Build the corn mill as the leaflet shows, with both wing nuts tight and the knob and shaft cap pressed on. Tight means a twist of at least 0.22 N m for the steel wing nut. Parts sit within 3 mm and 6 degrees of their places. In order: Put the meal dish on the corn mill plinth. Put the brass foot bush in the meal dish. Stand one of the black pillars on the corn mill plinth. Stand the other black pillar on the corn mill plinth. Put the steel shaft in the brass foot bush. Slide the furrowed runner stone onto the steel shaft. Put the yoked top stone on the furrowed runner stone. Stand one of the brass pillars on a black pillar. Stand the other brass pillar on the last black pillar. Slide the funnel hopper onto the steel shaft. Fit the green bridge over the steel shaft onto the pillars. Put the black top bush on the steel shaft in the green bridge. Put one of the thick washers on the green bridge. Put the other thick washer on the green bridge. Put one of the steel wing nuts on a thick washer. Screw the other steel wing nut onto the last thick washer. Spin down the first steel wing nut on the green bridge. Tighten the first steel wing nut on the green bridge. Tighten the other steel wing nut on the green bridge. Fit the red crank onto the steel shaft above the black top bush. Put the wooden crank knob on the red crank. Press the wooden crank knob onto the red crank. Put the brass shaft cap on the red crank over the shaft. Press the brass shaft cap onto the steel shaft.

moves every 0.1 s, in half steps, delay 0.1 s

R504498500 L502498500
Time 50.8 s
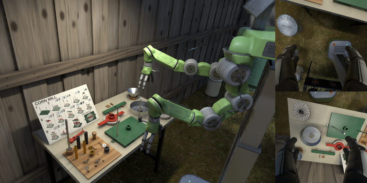C528 R528654580500600500450500414126t518426647i518574647m482574647r482426647e602607560 L532683453500600500551500586126t518574647i518426647m482426647r482574647e607641456

R512510510500498500500t500506500i500494500m500494500r500506500 L506498482
R527528523500496500500t500512500i500489500m500489500r500511500 L507498454500502500500
R543546539500492500500t500511500i500489500m500489500r500511500 L507500446500518500500
R553558551500490500500t500509499i500489499m500489499r500511499 L505502456498544500500
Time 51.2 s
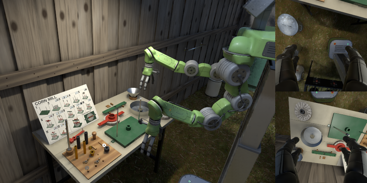C528 R532658583500600500451500413115t518435647i518565647m482565647r482435647e603609561 L532683446500600500552500585126t518574647i518426647m482426647r482574647e607641456

R557564557500488500500t500506500i500489500m500489500r500511500 L503506476496562500500
R557568557500488500500t500505500i500489500m500489500r500511500 L498506494496566498500
R557568555500488500500t500505500i500488500m500488500r500512500 L496506504496568498500
R557566555500490500500t500507500i500489500m500489500r500511500 L496506508496568500500
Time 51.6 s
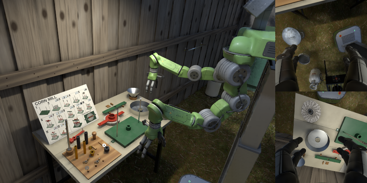C528 R543672595500600500459500409094t518443647i518553647m482553647r482447647e613619565 L532685442501600498584500554126t518574647i518426647m482426647r482574647e605643455

R557566555500490500500t500508500i500489500m500489500r500511500 L498506508496568500500
R557566555502488502500t500508500i500488500m500488500r500512500 L496504508498568500500
R557566553502488502500t500509500i500490500m500490500r500510500 L496506506498568500500
R557564553500490500500t500509500i500495500m500495500r500505500 L496506506496566500500
